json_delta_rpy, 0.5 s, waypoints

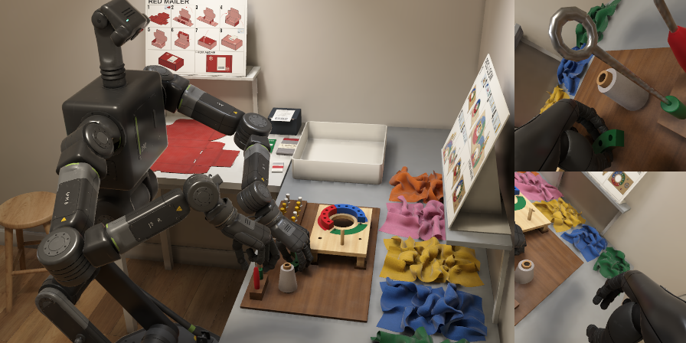R 456 -351 210, 0 0 -100, 98 18 0, 30, tips 15 24 124, 23 69 126, 6 69 125, -10 40 66, -21 39 59. L 496 -83 26, 10 24 -97, -92 40 0, 21, tips 15 -29 125, 24 -65 125, 6 -64 126, -10 -40 66, -22 -39 59. Base. Camera 767 -1459 1039, -23 86 -46, 97 23 -5

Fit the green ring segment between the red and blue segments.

{"right": {"position": {"x": 0.2, "y": 0.2, "z": 0.1}, "thumb": {"thumb_x": 0.1, "thumb_y": -0.1, "thumb_z": 0.0}, "middle": {"middle_x": 0.0, "middle_y": -0.7, "middle_z": 0.0}, "ring": {"ring_x": -0.1, "ring_y": -0.1, "ring_z": 0.0}, "little": {"little_x": -0.5, "little_y": 0.0, "little_z": 0.0}}, "left": {"position": {"x": 0.1, "y": 0.0, "z": 0.2}, "grip": 0.03, "thumb": {"thumb_x": 1.9, "thumb_y": -16.8, "thumb_z": -4.7}, "index": {"index_x": -0.9, "index_y": 7.1, "index_z": -0.8}, "middle": {"middle_x": 0.0, "middle_y": 8.9, "middle_z": -2.7}, "ring": {"ring_x": 0.0, "ring_y": 0.0, "ring_z": -3.0}, "little": {"little_x": 1.0, "little_y": 0.0, "little_z": -3.0}}, "base": {"forward": 0.0, "left": -0.1, "turn_left": 0.0}}
